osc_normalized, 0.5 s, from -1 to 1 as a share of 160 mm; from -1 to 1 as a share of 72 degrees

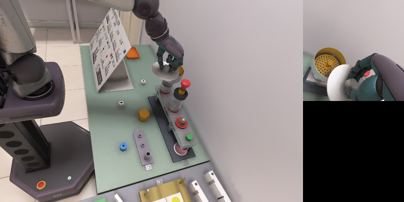R 539 -145 1095, 0 0 -100, 97 -23 1, 16, tips 15 32 124, 24 63 125, 5 64 125, -10 42 57, -22 41 51. Base. Camera 258 -582 1476, 34 56 -75, 93 -31 19

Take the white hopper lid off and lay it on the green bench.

[-0.400, -0.479, -0.391, 0.001, 0.007, -0.025, 0.98, 0.000, 0.000, 0.000, 0.000, 0.000, 0.000, 0.000, 0.000, 0.000, -0.006, 0.005, -0.004, -0.002, 0.006, -0.004, 0.000, 0.000, 0.000]
